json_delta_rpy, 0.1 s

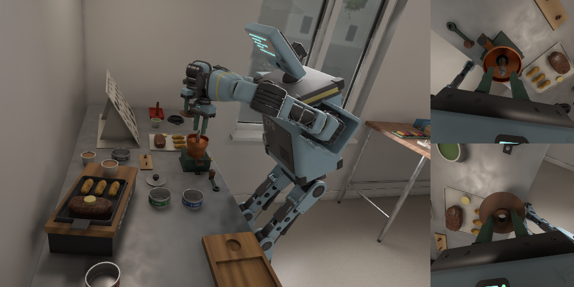R 438 -326 144, 0 -1 -100, -90 -44 0, 37. L 482 -8 176, 1 0 -100, 44 -90 1, 36. Base. Camera 858 1019 637, -37 -83 -43, -93 33 16

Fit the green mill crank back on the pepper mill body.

{"right": {"position": {"x": 3.3, "y": 24.0, "z": 10.1}, "grip": 0.24}, "left": {"position": {"x": -1.5, "y": 8.4, "z": 11.1}, "rotation": {"roll": 0.0, "pitch": 0.0, "yaw": 1.7}, "grip": 0.42}}
